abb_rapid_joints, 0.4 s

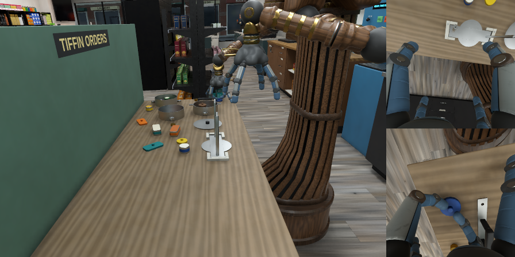R joints 77 74 -119 132 59 -80 28, 438 -306 10, 0 0 -100, 83 56 0, 24, tips 0 -22 162, 146 0 157, 0 22 162, -146 0 158. L joints 106 79 -78 133 90 -106 169, 377 538 278, 0 0 -100, 79 -61 0, 195, tips 0 110 179, 110 0 179, 0 -110 179, -110 0 179. Torso joints 346. Base. Camera 565 1531 537, 4 -93 -38, -100 -2 -5
T_ROB_R: MoveAbsJ [76.6,74.2,-118.8,131.7,58.5,-80.4,27.7], vmax, fine, tool0;
T_ROB_R: g_MoveTo 24.0;
T_ROB_R: Set_thumb [0.0,-21.5,162.5];
T_ROB_R: Set_index [146.1,0.3,157.4];
T_ROB_R: Set_middle [0.2,22.1,162.5];
T_ROB_R: Set_ring [-145.6,0.0,157.7];
T_ROB_L: MoveAbsJ [105.5,78.9,-78.0,133.0,89.9,-106.2,168.9], vmax, fine, tool0;
T_ROB_L: g_MoveTo 195.4;
T_ROB_L: Set_thumb [0.0,109.7,178.8];
T_ROB_L: Set_index [109.8,0.0,178.8];
T_ROB_L: Set_middle [0.0,-109.8,178.8];
T_ROB_L: Set_ring [-109.8,0.0,178.8];
Set_torso [346.3];
Set_base [0.0,0.0,0.0];

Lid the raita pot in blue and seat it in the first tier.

T_ROB_R: MoveAbsJ [76.6,74.3,-118.9,131.7,58.5,-80.4,27.7], vmax, fine, tool0;
T_ROB_R: g_MoveTo 14.0;
T_ROB_R: Set_thumb [0.0,-16.5,162.5];
T_ROB_R: Set_index [146.0,0.3,157.5];
T_ROB_R: Set_middle [0.3,17.1,162.5];
T_ROB_R: Set_ring [-145.5,0.0,157.9];
